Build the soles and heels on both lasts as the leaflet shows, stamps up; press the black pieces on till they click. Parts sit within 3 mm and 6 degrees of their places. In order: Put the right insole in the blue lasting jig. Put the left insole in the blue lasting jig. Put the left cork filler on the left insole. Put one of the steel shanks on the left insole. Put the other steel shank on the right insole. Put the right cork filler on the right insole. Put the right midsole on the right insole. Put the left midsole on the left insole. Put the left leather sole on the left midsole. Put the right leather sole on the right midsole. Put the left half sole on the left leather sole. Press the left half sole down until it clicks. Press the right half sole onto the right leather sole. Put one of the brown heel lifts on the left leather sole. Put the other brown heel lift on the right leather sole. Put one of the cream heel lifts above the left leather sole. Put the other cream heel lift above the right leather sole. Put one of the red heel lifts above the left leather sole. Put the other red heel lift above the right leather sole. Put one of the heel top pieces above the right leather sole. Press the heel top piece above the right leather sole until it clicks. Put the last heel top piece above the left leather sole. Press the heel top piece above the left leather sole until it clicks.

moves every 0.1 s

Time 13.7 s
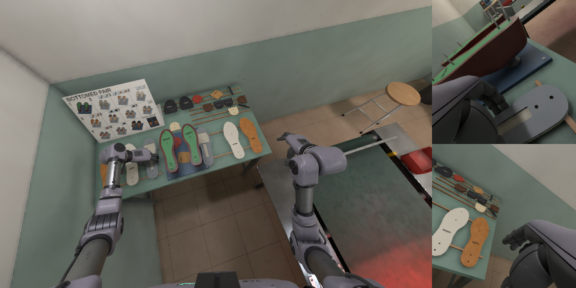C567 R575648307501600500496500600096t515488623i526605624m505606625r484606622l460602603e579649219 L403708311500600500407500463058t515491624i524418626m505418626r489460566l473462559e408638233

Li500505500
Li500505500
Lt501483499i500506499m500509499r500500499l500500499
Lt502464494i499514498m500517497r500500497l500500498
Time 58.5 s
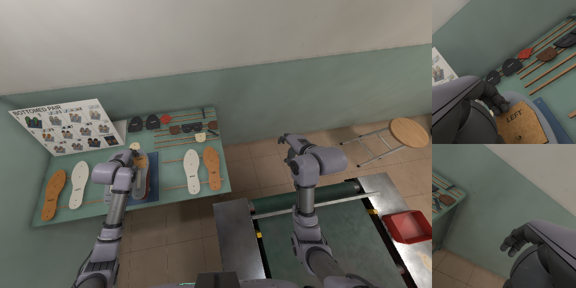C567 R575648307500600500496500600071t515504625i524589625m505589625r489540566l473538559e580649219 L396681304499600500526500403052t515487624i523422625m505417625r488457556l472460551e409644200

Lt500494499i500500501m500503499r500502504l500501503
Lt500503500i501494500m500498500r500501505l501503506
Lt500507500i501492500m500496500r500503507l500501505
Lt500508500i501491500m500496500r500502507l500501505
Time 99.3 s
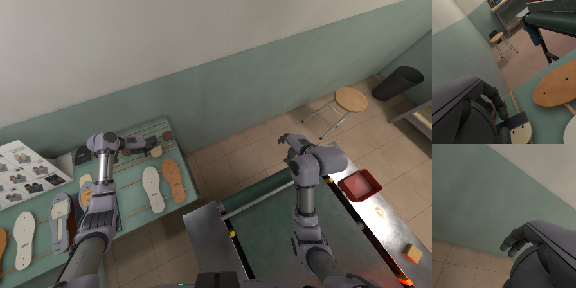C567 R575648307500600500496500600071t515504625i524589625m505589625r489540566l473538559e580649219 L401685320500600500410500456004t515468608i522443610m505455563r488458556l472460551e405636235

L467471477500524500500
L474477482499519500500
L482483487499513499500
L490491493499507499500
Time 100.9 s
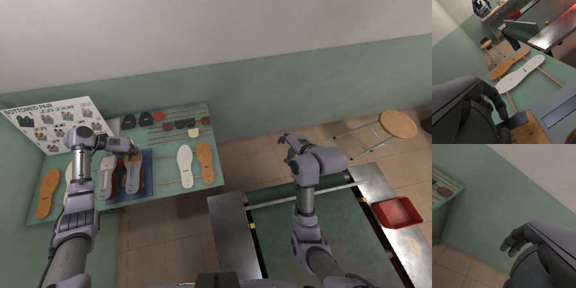C567 R575648307500600500496500600071t515504625i524589625m505589625r489540566l473538559e583649219 L391675312500600500402500481004t515468608i522443610m505455563r488458556l472460551e397628241

B467537561
B474530549
B482521536
B492510517
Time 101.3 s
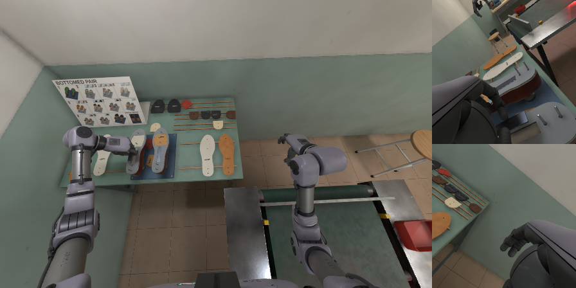C567 R575648307500600500496500600071t515504625i524589625m505589625r489540566l473538559e581649219 L391675312500600500402500481004t515468608i522443610m505455563r488458556l472460551e395628237

hold
Lt501494498i500508495r500499500l500499499
hold
hold
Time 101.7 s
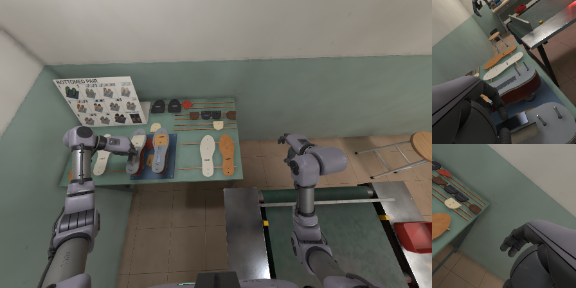C567 R575648307500600500496500600071t515504625i524589625m505589625r489540566l473538559e580649219 L391675312500600500402500481004t515469609i522444609m505455563r488457556l472459551e394628236

L499500500
hold
hold
L500509500
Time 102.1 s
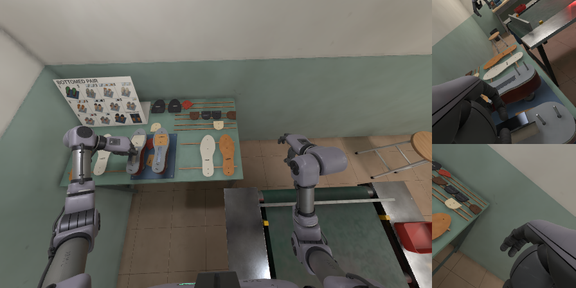C567 R575648307500600500496500600071t515504625i524589625m505589625r489540566l473538559e580649219 L391676312500600500402500481004t515469609i522444609m505455563r488457556l472459550e394628236

L499518500501499500500
L500521500501498500500
L499518500t501492496i500506496
L500513500
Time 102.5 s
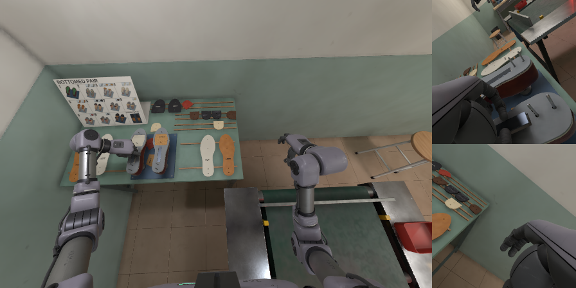C567 R575648307500600500496500600071t515504625i524589625m505589625r489540566l473538559e580649219 L391684312500600500402500479004t515469609i522444609m505455563r488457556l472459550e396630237

L500507500
L500503499
L499501499
L500501500
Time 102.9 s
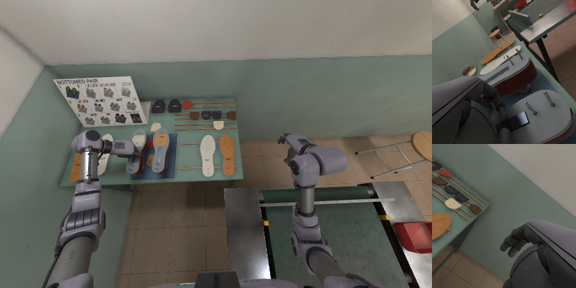C567 R575648307500600500496500600071t515504625i524589625m505589625r489540566l473538559e580649219 L391685312500600501402500479004t515468609i522443609m505455563r488457556l472459550e397630237

L500501502
hold
L500500500
hold
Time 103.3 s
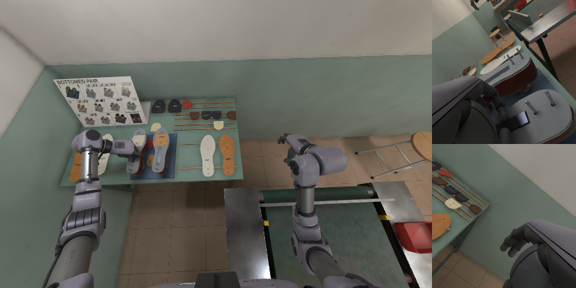C567 R575648307500600500496500600071t515504625i524589625m505589625r489540566l473538559e580649219 L391685313500600501402500479004t515468609i522443609m505455563r488457556l472459550e397630237

hold
hold
L500501499500499500500
hold
L499501499
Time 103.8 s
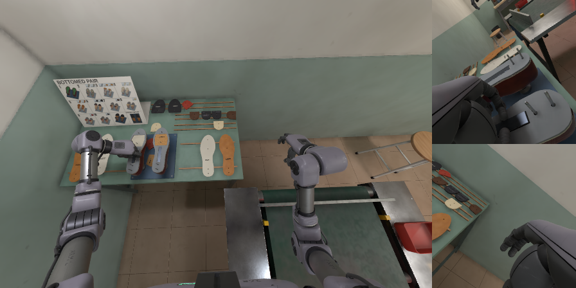C567 R575648307500600500496500600071t515504625i524589625m505589625r489540566l473538559e580649219 L391685312500600501402500478004t515468609i522443609m505455563r488457556l472459550e397630237

L499501499
L500500500
L501500501
hold
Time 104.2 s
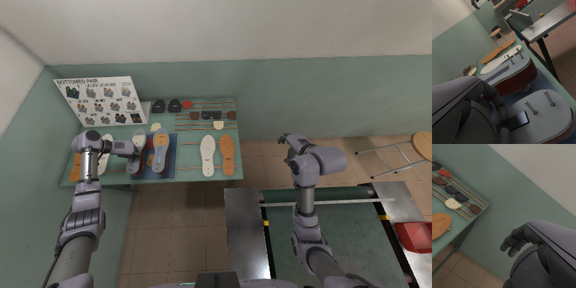C567 R575648307500600500496500600071t515504625i524589625m505589625r489540566l473538559e580649219 L391685312500600500402500478004t515468608i522443609m505455563r488457556l472459550e397630237

L500500500
hold
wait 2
Lt501496499i500504499
Lt500499500i500501500
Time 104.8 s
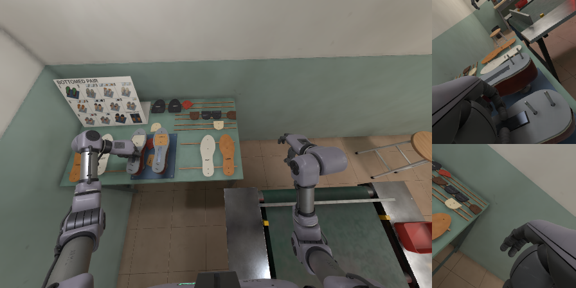C567 R575648307500600500496500600071t515504625i524589625m505589625r489540566l473538559e580649219 L391685312500600501402500478004t515468609i522443610m505455563r488457556l472459550e397630237

Lt500501500i500499500
hold
Lt500502500i500498500
Lt500502500i500498500
Lt500506500i501495500m500500501
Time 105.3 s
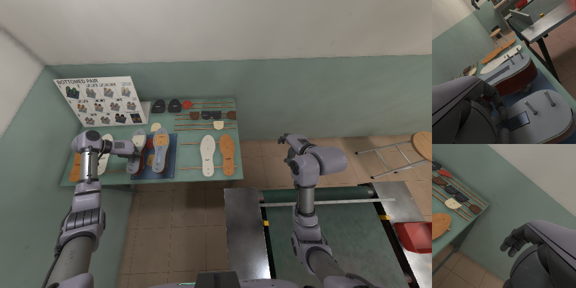C567 R575648307500600500496500600071t515504625i524589625m505589625r489540566l473538559e580649219 L391685312500600501402500478006t515469608i522441610m505455563r488457556l472459550e397630237

Lt500509500i501492500m500501505r500502504l500501504
Lt500506500m500500506r500501505l501503505
Lt500502500m500500506r500501505l501502506
L500498500t500498500m500500506r500501505l500501505
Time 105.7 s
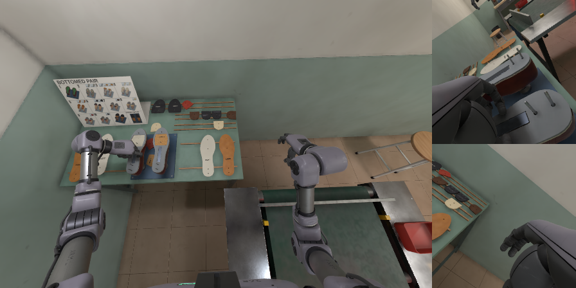C567 R575648307500600500496500600071t515504625i524589625m505589625r489540566l473538559e580649219 L391685312500600501402500478017t515477608i523434610m505456569r488458561l473462555e397630237

L500494500t500499500m500501505r500502506l500500504
L500485500t500498500
L500476500
L500474500
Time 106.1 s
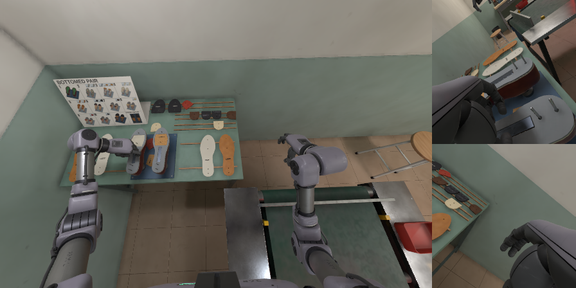C567 R575648307500600500496500600071t515504625i524589625m505589625r489540566l473538559e580649219 L391679312500600501402500478015t515475608i523433610m505457574r489460566l473462559e395629235

L500477500
L500485500
hold
hold
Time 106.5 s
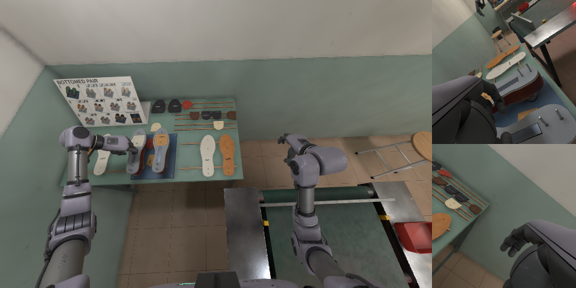C567 R575648307500600500496500600071t515504625i524589625m505589625r489540566l473538559e580649219 L391673312500600501402500478014t515474608i523433610m505457574r489460566l473462559e392627234

hold
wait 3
L500500501
hold
hold
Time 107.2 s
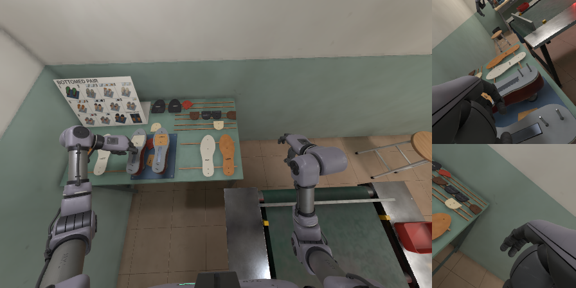C567 R575648307500600500496500600071t515504625i524589625m505589625r489540566l473538559e580649219 L391673313500600501402500478014t515474608i523433610m505457574r489460566l473462559e392627235

hold
Li500499500
Lt513495503i501492503m500500506r500500501
Lt536476500i503467509m500490531r500499518l500501506
Lt547457489i505443500m500447551r499477546l499493528
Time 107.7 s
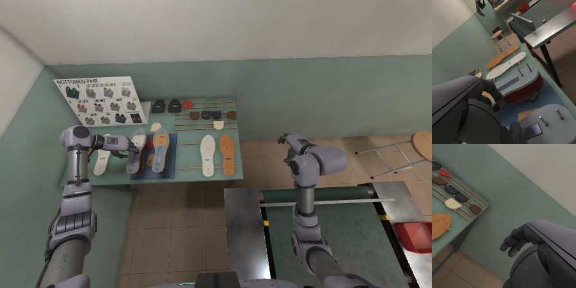C567 R575648307500600500496500600071t515504625i524589625m505589625r489540566l473538559e580649219 L391673313500600501402500478014t531468612i524421615m505457585r489461571l473462561e393627235

Lt535443473i506440487m500403529r494426547l492457544
Lt504443465i504462483m500403494r491400512l484421522
Lt490462475r493421485l485429500
Lt488482489i501492492
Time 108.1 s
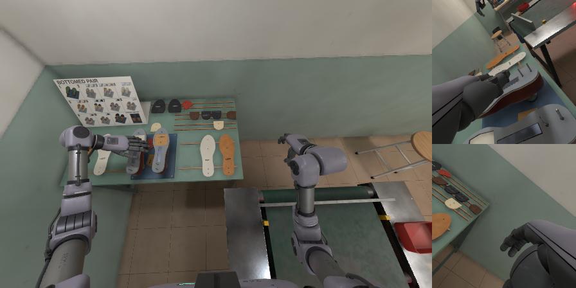C567 R575648307500600500496500600071t515504625i524589625m505589625r489540566l473538559e580649219 L391673313500600501402500478029t562402577i530362602m505352608r481365607l459392598e393627235

Lm500494494r499491491
Lt497498499m500498498r500497496l499494493 B500499500
Lr500500499l499495494 B503493502
Lr500501500 B507481507
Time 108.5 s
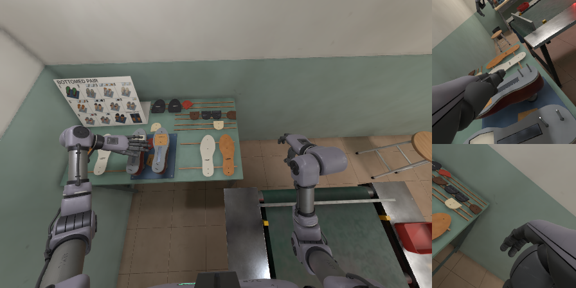C567 R575648307500600500496500600071t515504625i524589625m505589625r489540566l473538559e579649218 L391673312500600500402500478029t556396574i530357597m505347602r480359602l456379586e392627235

L502500501r500501500 B511467512
Lr500496495 B515456517
Lr499494493 B519447520
B521443522
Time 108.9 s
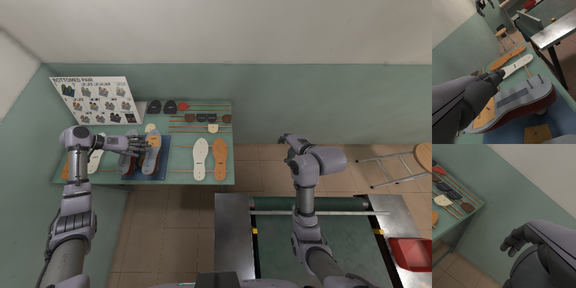C567 R575648307500600500496500600071t515504625i524589625m505589625r489540566l473538559e577649217 L391673312500600501402500478029t555396574i530357597m505347602r480359602l456378585e390627235

B521440522
B520442521
Lr500501500 B519447520
B516457517
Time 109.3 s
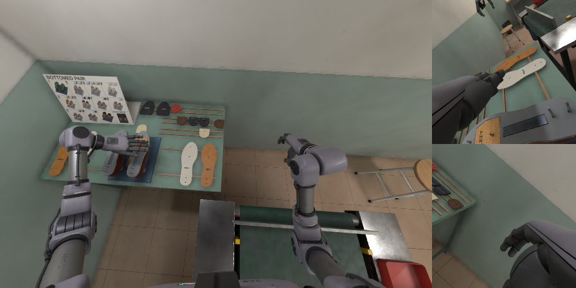C567 R575648307500600500496500600071t515504625i524589625m505589625r489540566l473538559e578649217 L391673313500600501402501478029t555396574i530357597m505347602r480360603l456378585e390627234

Lr500497496 B511469512
B506482507
hold
hold
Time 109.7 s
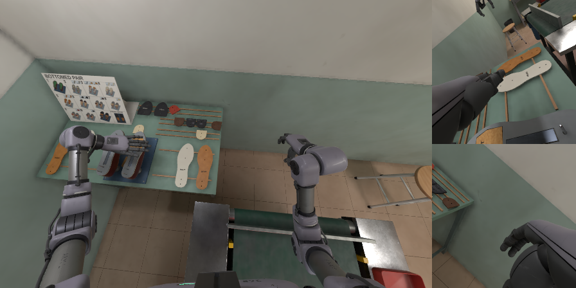C567 R575648307500600500496500600071t515504625i524589625m505589625r489540566l473538559e580649219 L391673313500600501402500478029t555396574i530357597m505347602r480359602l456378585e393627235

hold
hold
hold
hold
hold
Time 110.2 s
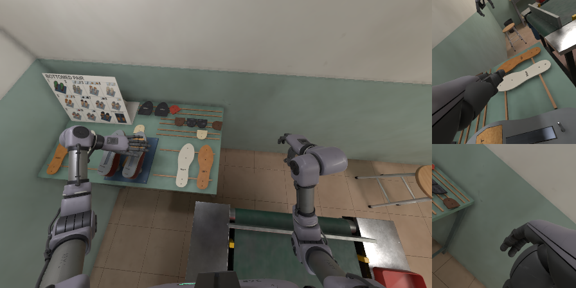C567 R575648307500600500496500600071t515504625i524589625m505589625r489540566l473538559e580649219 L391673313500600501402500478029t555396574i530357597m505347602r480359602l456378585e392627235

L493497499500502506500
L485493497501504513500
L475489495501506520500
L468487493500508526500
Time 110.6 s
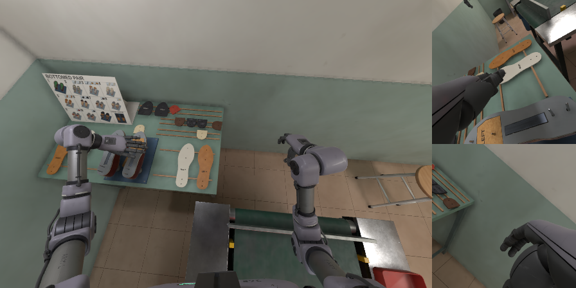C567 R575648307500600500496500600071t515504625i524589625m505589625r489540566l473538559e580649219 L384670311484599502403484483029t555396574i530357597m505347602r480359602l456378585e392627234

L464485493499509529500
L463485493499509530500
L462485492498508532500
L463486492497507531500
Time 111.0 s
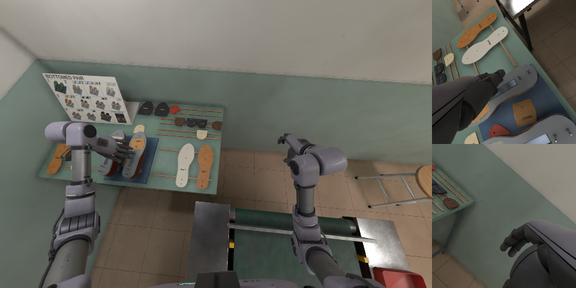C567 R575648307500600500496500600071t515504625i524589625m505589625r489540566l473538559e580649219 L367663308445583505417445495029t555396574i530357597m505347602r480359602l456378585e395629234

L467488493496506528500
L472490494496505524500
L479493496497504518500
L486496497498503512500
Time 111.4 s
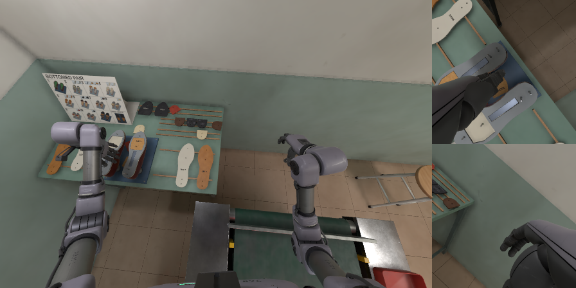C567 R575648307500600500496500600071t515504625i524589625m505589625r489540566l473538559e580649219 L354658306421561507440420504029t555396574i530357597m505347602r480359602l456378585e399632235

L492498498499501507500
hold
hold
hold
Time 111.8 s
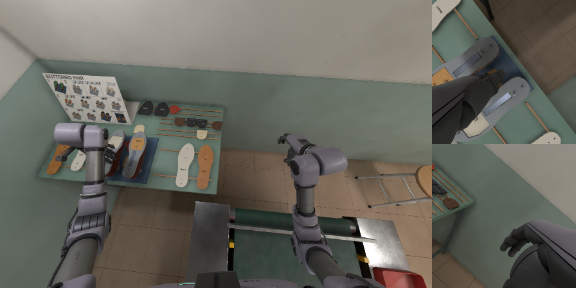C567 R575648307500600500496500600071t515504625i524589625m505589625r489540566l473538559e580649219 L352657306417556507445417505029t555396574i530357597m505347602r480359602l456378585e400633235

L500513501
L500527501
L501540499500500501500
L500544499500501503500
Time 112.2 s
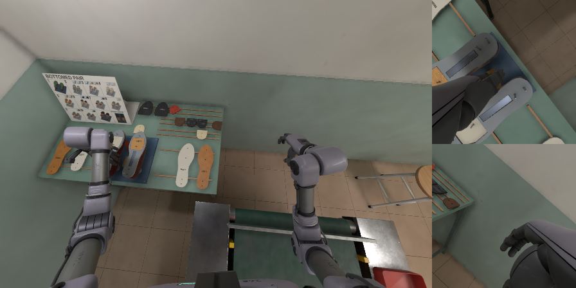C567 R575648307500600500496500600071t515504625i524589625m505589625r489540566l473538559e580649219 L352667306417555507445417505029t555396574i530357597m505347602r480359602l456378585e403635234

L500544498501501508500
L500537497501500511500
L500528497501500509500
L500520499501501505500
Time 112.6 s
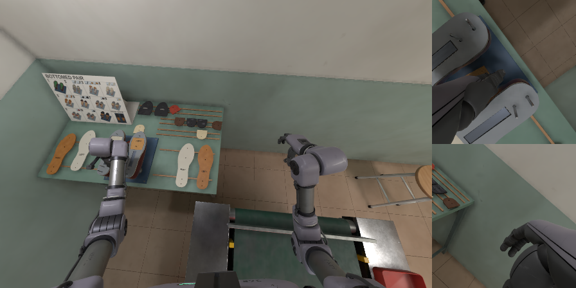C567 R575648307500600500496500600071t515504625i524589625m505589625r489540566l473538559e580649219 L352682305411545507455411504029t555396574i530357597m505347602r480359602l456378585e411640232

L500513502500501501500
L500509505500500497500
L501507509500500493500
L502507510499500491500
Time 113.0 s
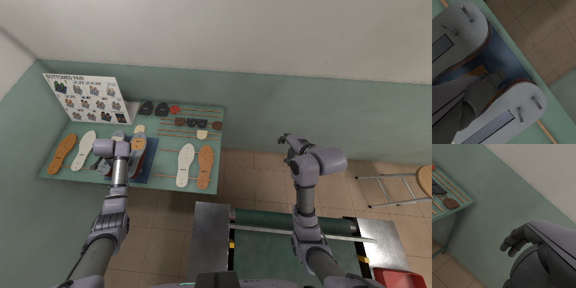C567 R575648307500600500496500600071t515504625i524589625m505589625r489540566l473538559e580649219 L352686306412546508454411504028t555396574i530357597m505349605r480359602l456378585e411640234

L502508511499500491500m500496495
L502508511499500491500m500495495
L502508510499500491500m500495494
L502508509499500491500m500495495
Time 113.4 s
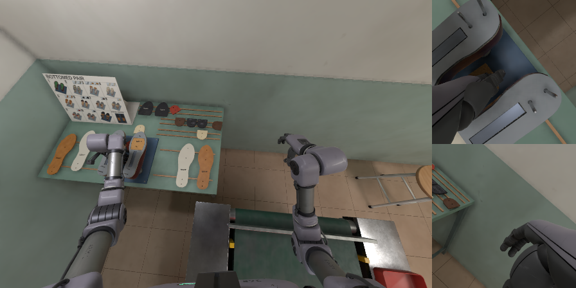C567 R575648307500600500496500600071t515504625i524589625m505589625r489540566l473538559e580649219 L352689312420560508440420506029t555396574i530357597m505346602r480359602l456378585e410636242

L503508510499499491500m500500499
L503508511499499492500m500501501
L503508512499500492500m500498496
L503507511499500492500m500496494
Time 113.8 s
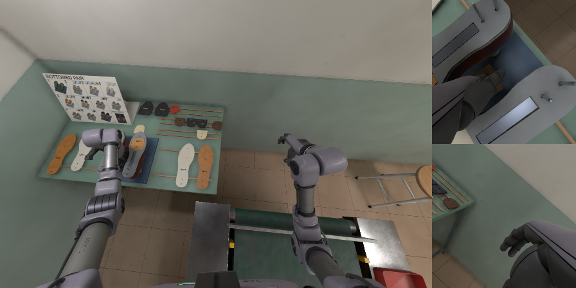C567 R575648307500600500496500600071t515504625i524589625m505589625r489540566l473538559e580649219 L353692316429570506430429507028t555396574i530357597m505349605r480359602l456378585e409630250

L502498506500500495500m500495493
L501487502500500499500m500496493
L499476496500500505500m500499497
L497468493501500509500m500500499
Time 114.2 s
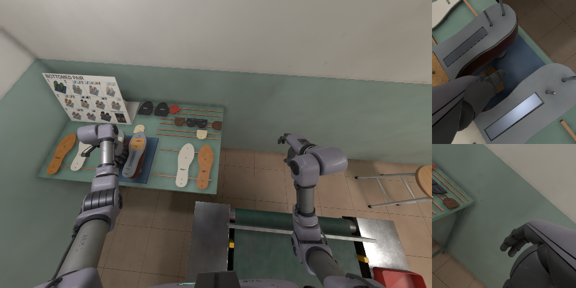C567 R575648307500600500496500600071t515504625i524589625m505589625r489540566l473538559e580649219 L354687318431572506428431507029t555396574i530357597m505347603r480359602l456378585e408628251

L497462490501500510500m500501500
L497457491501500508500m500499498
L497454494m500501500
L497455496500499502500m500497496
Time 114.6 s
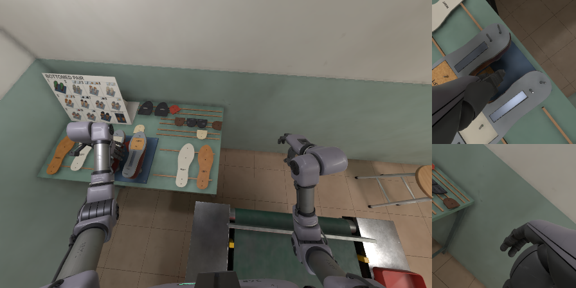C567 R575648307500600500496500600071t515504625i524589625m505589625r489540566l473538559e580649219 L353670314424564508436423506027t555396574i530357597m505351607r480359602l456378585e404631244

L498463498m500496495
L499474499
L500488499
hold
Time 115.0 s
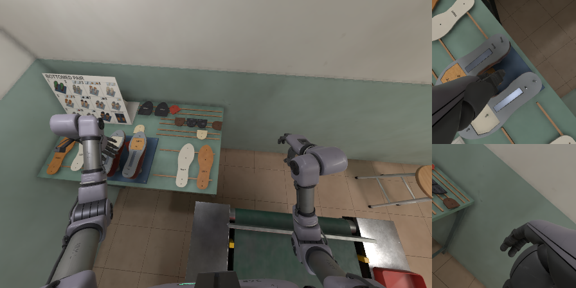C567 R575648307500600500496500600071t515504625i524589625m505589625r489540566l473538559e580649219 L352658313423564507437423506027t555396574i530357597m505350606r480358602l456378585e401629244

L500500500
hold
L500502499
L500512495500500501500
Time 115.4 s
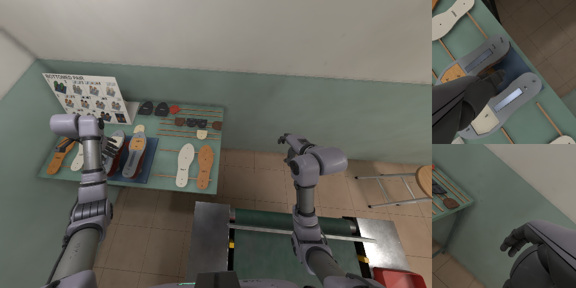C567 R575648307500600500496500600071t515504625i524589625m505589625r489540566l473538559e580649219 L352659313423564507437423506028t555396574i530357597m505350606r480358602l456378585e401629244

L501524491500500503500
L502536487500500505500
L502541486500500506500
L501540489501501506500
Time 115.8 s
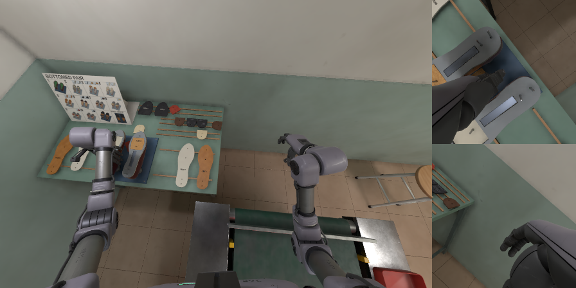C567 R575648307500600500496500600071t515504625i524589625m505589625r489540566l473538559e580649219 L352674308419558507442418506028t555396574i530357597m505350606r480358602l456378585e404635237

L500537493501501506500
L500532496500500505500
L500527498500500503500
L501519501500500500500
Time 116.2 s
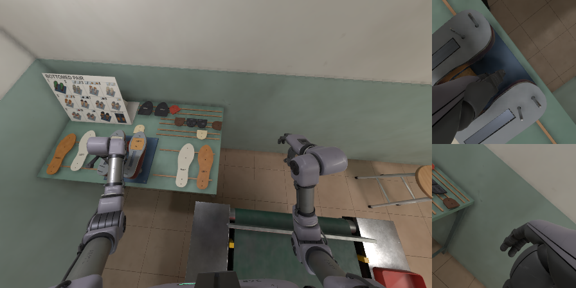C567 R575648307500600500496500600071t515504625i524589625m505589625r489540566l473538559e580649219 L352686306415553507447415505028t555396574i530357597m505350606r480358602l456378585e409639235

L501512504500500497500
L501507508500500495500
L501504510500500494500
L501503510500500493500
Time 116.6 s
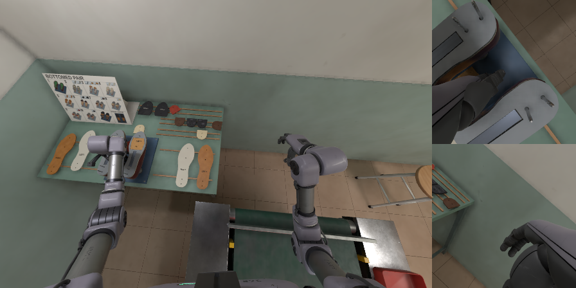C567 R575648307500600500496500600071t515504625i524589625m505589625r489540566l473538559e580649219 L353689310419559507442419505028t555396574i530357597m505350606r480358602l456378585e410637238

L501503510499500493500
L501504509499501493500
L501504509500500493500
L500504508500500493500
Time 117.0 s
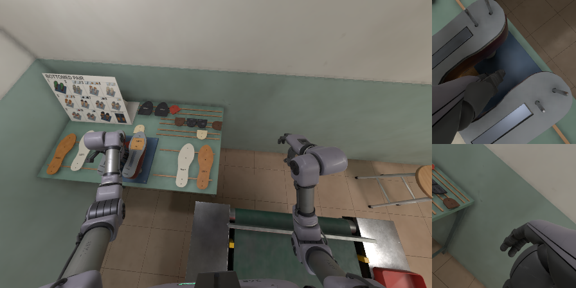C567 R575648307500600500496500600071t515504625i524589625m505589625r489540566l473538559e580649219 L353691313426567506434425506028t555396574i530357597m505350606r480358602l456378585e409634244

L500503508499500493500
L500496505
L500487501500500500500
L499478497501500504500
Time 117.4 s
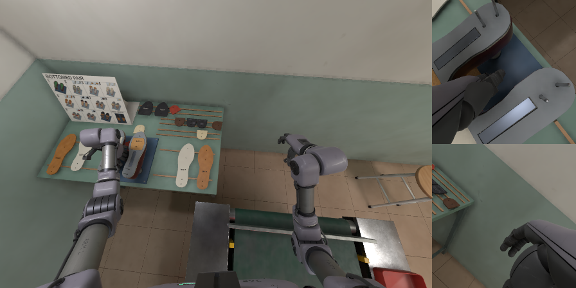C567 R575648307500600500496500600071t515504625i524589625m505589625r489540566l473538559e580649219 L353688315428569506431428507028t555396574i530357597m505350606r480358602l456378585e408631248

L498469496501500506500
L497461496500500505500
L497456496500500504500
L497454497
